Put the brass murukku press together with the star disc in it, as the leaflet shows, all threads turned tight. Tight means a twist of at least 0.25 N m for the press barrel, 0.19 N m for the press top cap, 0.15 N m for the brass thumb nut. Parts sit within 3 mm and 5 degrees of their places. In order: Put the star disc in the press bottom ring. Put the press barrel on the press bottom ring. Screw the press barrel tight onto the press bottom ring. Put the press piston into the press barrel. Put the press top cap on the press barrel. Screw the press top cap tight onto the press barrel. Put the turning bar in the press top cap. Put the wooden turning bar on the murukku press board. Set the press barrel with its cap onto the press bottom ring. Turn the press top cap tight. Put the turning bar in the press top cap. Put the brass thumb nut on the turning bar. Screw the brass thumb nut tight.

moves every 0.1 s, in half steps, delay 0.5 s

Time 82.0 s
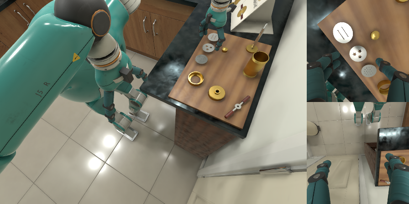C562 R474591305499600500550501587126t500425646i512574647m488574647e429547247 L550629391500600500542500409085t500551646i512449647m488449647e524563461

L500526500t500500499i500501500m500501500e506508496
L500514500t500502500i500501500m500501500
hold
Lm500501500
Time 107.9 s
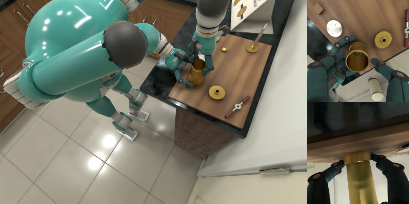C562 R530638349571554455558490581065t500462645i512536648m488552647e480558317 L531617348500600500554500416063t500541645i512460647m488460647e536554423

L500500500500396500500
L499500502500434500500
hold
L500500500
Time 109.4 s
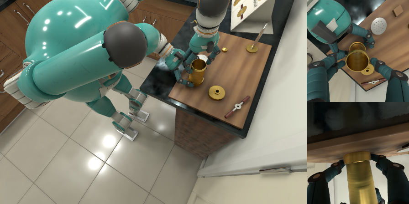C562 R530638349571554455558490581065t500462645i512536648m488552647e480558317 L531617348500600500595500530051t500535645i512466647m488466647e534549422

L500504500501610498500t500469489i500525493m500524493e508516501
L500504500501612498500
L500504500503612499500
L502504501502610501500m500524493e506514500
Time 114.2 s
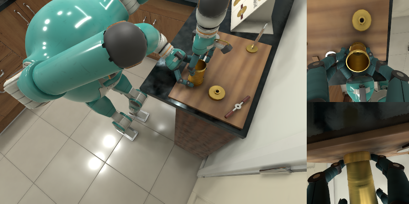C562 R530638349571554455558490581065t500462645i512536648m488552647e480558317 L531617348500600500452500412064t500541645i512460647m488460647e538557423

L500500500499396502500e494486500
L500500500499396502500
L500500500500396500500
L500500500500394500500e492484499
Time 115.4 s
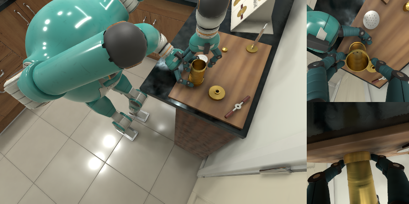C562 R530638349571554455558490581065t500462645i512536648m488552647e480558317 L531617348500600500600500506064t500541645i512460647m488460647e534549422

L500500500500508500500t500488500i500512500m500512500
L500500500500514500500t500495499i500503499m500503499
L500502500500550500500t500484496i500512497m500512497
L500504500500588500500t500473490i500521494m500520494e506510502
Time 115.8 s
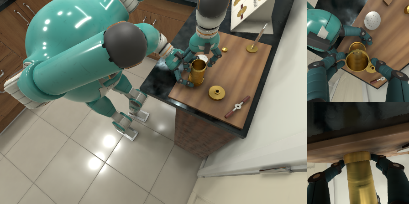C562 R530638349571554455558490581065t500462645i512536648m488552647e480558317 L531617348500600500600500506056t500537645i512464647m488464647e534549422

L500504500500606500500t500470489i500523493m500523493
L500504500500608500500t500469489i500525493m500525493
L500504500501608498500
L500506500501608498500e504512499
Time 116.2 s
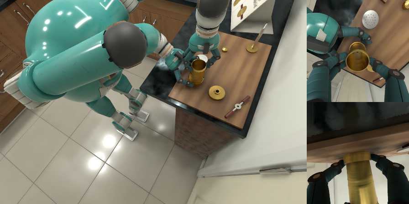C562 R530638349571554455558490581065t500462645i512536648m488552647e480558317 L531617348500600500599500487048t500533646i512468647m488468647e535550423

L500506500503608499500
L502506501502608501500
L502508501500608500500e508516503
L502508501500608500500e506512502
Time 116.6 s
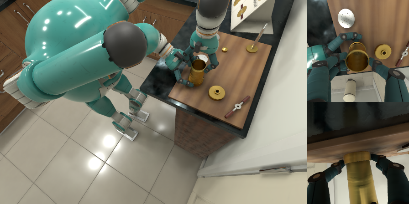C562 R530638349571554455558490581065t500462645i512536648m488552647e480558317 L531618348500600500560500420046t500532645i512469647m488469646e537554423

L502508501501608498500e506516500
L502508501501610498500e506518500
L502508501500610500500e506516502
L502508501502608501500e505514498
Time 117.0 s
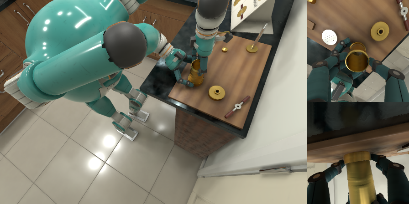C562 R530638349571554455558490581065t500462645i512536648m488552647e480558317 L531618348500600500483500401046t500532645i512469647m488469646e538556423

L502508501503608499500e505514498
L502508501501608498500e506516502
L502508501500608500500e506518500
L503508499502606501500e505512498
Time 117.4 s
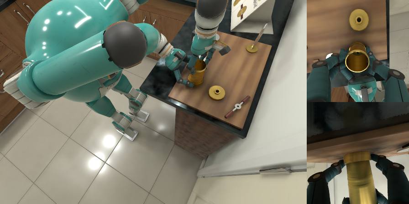C562 R530638349571554455558490581065t500462645i512536648m488552647e480558317 L531618348500600499417500444046t500532645i512469647m488469646e539559423

L503508499503588499500
L503508499501568498500
L503508499500560500500
L503508499500558500500
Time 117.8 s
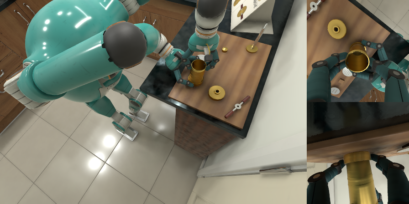C562 R530638349571554455558490581065t500462645i512536648m488552647e480558317 L531618348500600499401500510046t500532645i512469647m488469646e539561423

L503508499500558500500
L501508498500556500500
L501508498500536500500
hold
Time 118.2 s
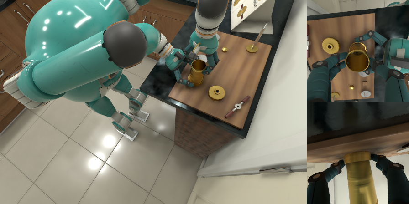C562 R530638349571554455558490581065t500462645i512536648m488552647e480558317 L531618348499600500428500570046t500532645i512469647m488469646e540564423

hold
L500508500500506500500t500476492i500519495m500518495
L500506500500510500500t500492498i500507499m500506499
L500506500500512500500t500501500i500499500m500499500e499498497
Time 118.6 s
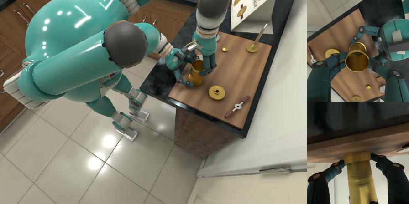C562 R530638349571554454559491580065t500462645i512537649m488552647e480558318 L531618348499600500457500590046t500532645i512469647m488469646e541566423

L500502500500510500500t500502500i500498500m500498500
L503490503500500500500t500503500i500497500m500497500
L514476509500490500500t500504500i500497500m500496500
L537466521500480500500t500508500i500493500m500492500
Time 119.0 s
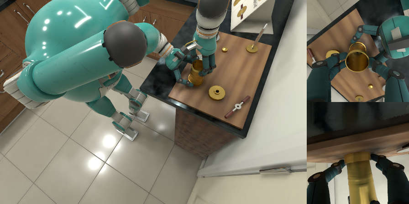C562 R530638349571554454559491580065t500462645i512537649m488552647e480558318 L531618348500600500460500591046t500532645i512468647m488469646e541566423

L560464536500472500500t500506500i500493500m500494500
L578468544500466500500i500496500
L585472548500466500500i500499500e489490537
L590478552500466500500i500501500
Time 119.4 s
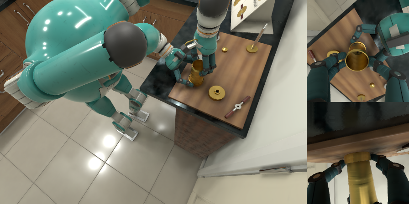C562 R530638349571554455558491581065t500462645i512537649m488552647e480558318 L533616349500600500460500592054t500535645i512464647m488465647e540565424

L590480552500466500500
L590482552501468498500
L590480550501468498500
L590480552501468498500
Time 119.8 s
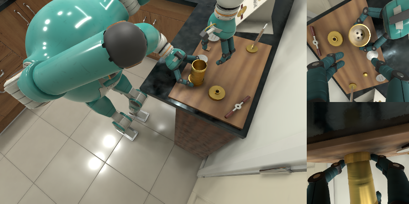C562 R530638349571554455558491581065t500462645i512537649m488552647e480558317 L548609358499600500440500580065t500541645i512459647m488460647e539563432

L588482552501468498500
L590482552502466501500e500492487
L589486550502466501500
L582492545501466498500
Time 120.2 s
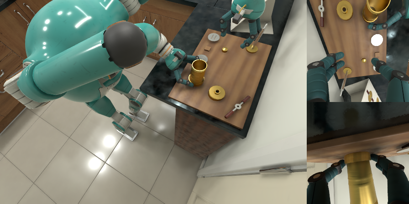C562 R530638349571554455558491581065t500462645i512537649m488552647e480558317 L568604370499600499422500562065t500541645i512459647m488460647e537563436

L571502539501470498500
L546510526501478498500
L523516512501484498500
L509512503
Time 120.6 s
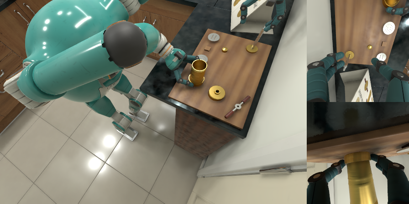C562 R530638349571554455558491581065t500462645i512537649m488552647e480558317 L585601380499600500410499544065t500541645i512459647m488460647e538563435

hold
hold
hold
L498506499t500496501i500504500m500504500
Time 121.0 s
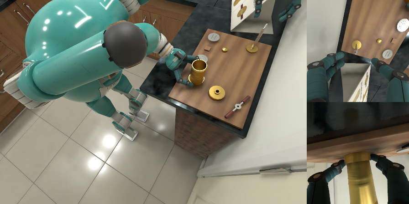C562 R530638349571554455558491581065t500462645i512537649m488552647e480558317 L597602387499600499403499524065t500541645i512459647m488460647e539564430

L499512497t500495501i500505500m500505500
L501516498t500495500i500505500m500505500
L501516498t500495500i500505500m500505500
L499516497t500495500i500505500m500505500
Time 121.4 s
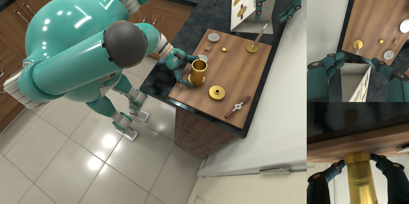C562 R530638349571554455558491581065t500462645i512537649m488552647e480558317 L598603387500600500403500523065t500541645i512459647m488460647e539564430

L499516497501500498500t500495500i500505500m500505500
L501518498t500495500i500505500m500505500
L501520498t500495500i500505500m500505500
L501518498t500495500i500506500m500505500
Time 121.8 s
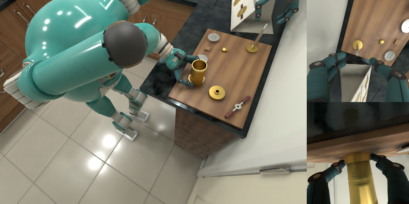C562 R530638349571554455558491581065t500462645i512537649m488552647e480558317 L598606387500600500403500523054t500536646i512464647m488465647e539565431

L500516500t500495500i500506500m500505500
L500514500t500495500i500506500m500505500
L500512500t500495500i500506500m500505500
L500510500t500495500i500506500m500505500
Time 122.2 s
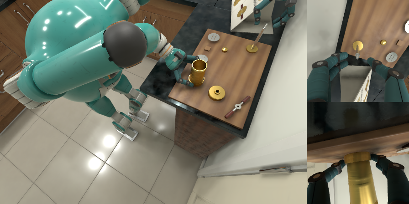C562 R530638349571554455558491581065t500462645i512537649m488552647e480558317 L598610387500600500403500523043t500530646i512470647m488470647e540567432

L500510500t500495500i500506500m500505500
L500506500t500495500i500506500m500505500
L500502500t500495500i500506500m500505500
Lt500495500i500506500m500505500
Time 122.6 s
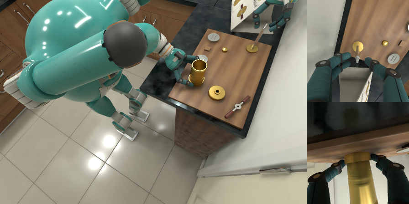C562 R530638349571554455558491581065t500462645i512537649m488552647e480558317 L598613386500600500403500523030t500524646i512477647m488476647e540568433

Lt500495500i500506500m500505500
Lt500495500i500506500m500505500
Lt500495500i500506500m500505500
Lt500495500i500501499m500505500
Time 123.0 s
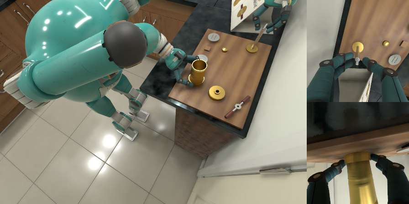C562 R530638349571554455558491581065t500462645i512537649m488552647e480558317 L598614386500600500403500523018t500518646i512484647m488482647e540568433

Lt500500499m500505500
Lm500505500
Lt500501499m500505500
Lt500495499i500504499m500502499
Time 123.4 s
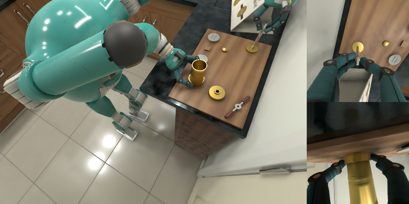C562 R530638349571554455558491581065t500462645i512537649m488552647e480558317 L598614386500600500403500523007t500513646i512489648m488487647e540568433

Lt500490497i500508497m500505497
Lt500489496i500509497m500505497
Li500510496
L500498500
